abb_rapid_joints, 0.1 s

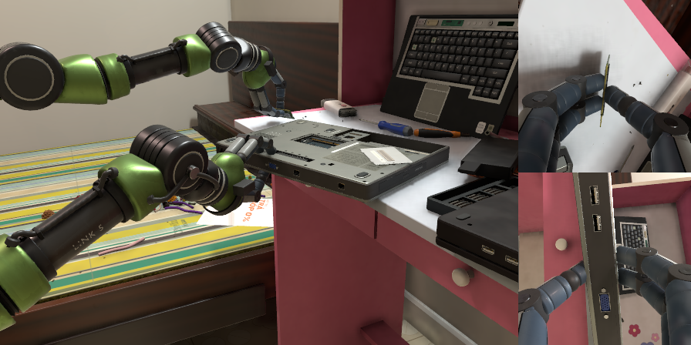R joints -22 27 82 11 -59 -14, 763 114 17, 82 58 1, -1 0 100, 17, tips 0 -17 144, 12 16 145, -12 16 145. L joints 8 60 39 -32 -32 -146, 924 399 37, 48 23 -85, 77 37 53, 0, tips 0 7 145, 12 -7 147, -12 -7 147. Torso joints 338. Camera 473 -572 258, 36 87 -33, 92 -39 -5
T_ROB_R: MoveAbsJ [-22.4,26.6,82.4,11.4,-59.3,-14.2], vmax, fine, tool0;
T_ROB_R: g_MoveTo 16.7;
T_ROB_R: Set_thumb [0.0,-17.5,143.9];
T_ROB_R: Set_index [11.5,16.4,144.7];
T_ROB_R: Set_middle [-11.5,16.4,144.8];
T_ROB_L: MoveAbsJ [8.3,59.9,39.3,-32.2,-32.1,-146.4], vmax, fine, tool0;
T_ROB_L: g_MoveTo 0.0;
T_ROB_L: Set_thumb [0.0,7.0,145.1];
T_ROB_L: Set_index [11.5,-7.2,146.8];
T_ROB_L: Set_middle [-11.5,-7.4,146.8];
Set_torso [337.5];

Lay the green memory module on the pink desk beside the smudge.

T_ROB_R: MoveAbsJ [-22.4,26.6,82.4,11.3,-59.6,-14.2], vmax, fine, tool0;
T_ROB_R: g_MoveTo 2.0;
T_ROB_R: Set_thumb [0.0,8.5,131.0];
T_ROB_R: Set_index [11.5,-6.7,133.7];
T_ROB_R: Set_middle [-11.5,-5.7,135.7];
T_ROB_L: MoveAbsJ [8.4,59.5,38.4,-33.8,-30.7,-144.7], vmax, fine, tool0;
T_ROB_L: Set_thumb [0.0,0.6,142.1];
T_ROB_L: Set_index [11.5,-1.6,144.6];
T_ROB_L: Set_middle [-11.5,-1.8,144.6];
